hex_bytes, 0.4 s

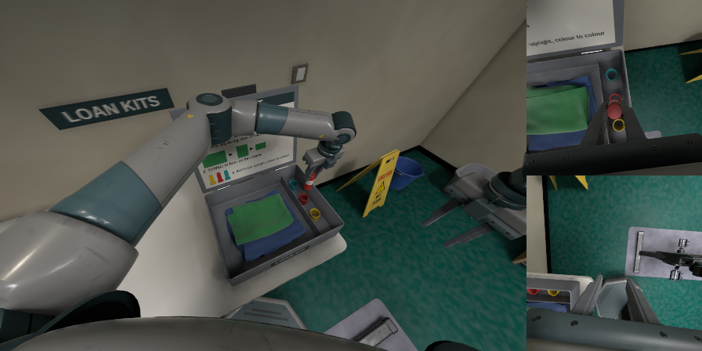R 468 454 194, 0 100 0, 34 0 -94, 50. L 186 530 457, -8 98 18, 91 0 41, 29. Base. Head 7 49. Camera 720, 0 75 66, 100 0 0

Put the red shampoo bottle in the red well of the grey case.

7FC7FF7FE8008008009CC7E080A8D9800800800D24800800800800800
